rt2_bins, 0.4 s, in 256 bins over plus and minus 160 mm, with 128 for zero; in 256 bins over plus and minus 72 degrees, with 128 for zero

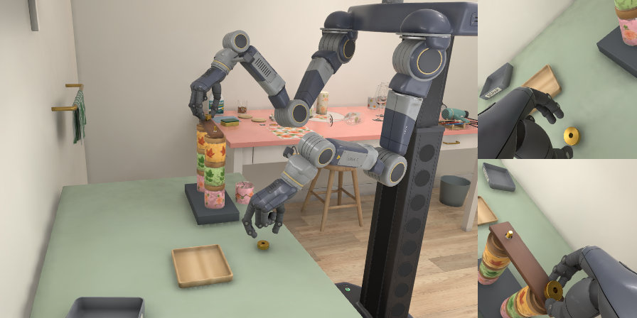R 578 -65 1074, 0 1 -100, 93 36 0, 22, tips 14 29 124, 24 66 125, 6 65 125, -10 41 57, -22 41 52. L 504 269 853, -1 0 -100, -100 3 1, 41, tips 15 -19 124, 24 -75 125, 6 -75 125, -10 -41 66, -22 -39 60. Base. Camera 838 1118 1344, -28 -91 -32, -96 28 3

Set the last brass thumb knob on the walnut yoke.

0 128 128 128 128 128 44 237 128 128 128 128 128 128 128 128 128 128 129 128 128 128 128 128 128 128 128 128 128 143 128 128 128 128 128 128 128 128 128 128 128 128 128 128 128 128 128 128
